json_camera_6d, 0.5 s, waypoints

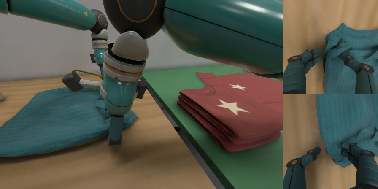R -73 76 247, -29 75 59, -21 -66 73, 53, tips 0 -36 146, 12 35 146, -12 35 146. L -147 -33 434, 4 94 35, 27 33 -91, 47, tips 0 33 145, 12 -32 146, -12 -32 146. Base. Head 0 30. Camera 222, 0 -87 -50
{"right": {"position": [-0.073, 0.076, 0.247], "rotation": [-0.933, -0.088, -0.348, -0.209, -0.656, 0.726], "gripper": 0.053, "thumb": [0.000, -0.036, 0.146], "index": [0.012, 0.035, 0.146], "middle": [-0.012, 0.035, 0.146]}, "left": {"position": [-0.147, -0.033, 0.434], "rotation": [0.963, -0.130, 0.236, 0.267, 0.330, -0.906], "gripper": 0.047, "thumb": [0.000, 0.033, 0.145], "index": [0.012, -0.032, 0.146], "middle": [-0.012, -0.032, 0.146]}, "base": [0.000, 0.000, 0.000], "head": [0.000, 0.523]}

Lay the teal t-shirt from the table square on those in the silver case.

{"right": {"position": [-0.073, 0.081, 0.250], "rotation": [-0.933, -0.082, -0.351, -0.212, -0.662, 0.719], "gripper": 0.054, "thumb": [0.000, -0.036, 0.146], "index": [0.012, 0.035, 0.147], "middle": [-0.012, 0.035, 0.146]}, "left": {"position": [-0.147, -0.027, 0.437], "rotation": [0.963, -0.134, 0.233, 0.265, 0.334, -0.904], "gripper": 0.048, "thumb": [0.000, 0.033, 0.145], "index": [0.012, -0.032, 0.146], "middle": [-0.012, -0.032, 0.146]}, "base": [0.000, 0.000, 0.000], "head": [0.000, 0.523]}
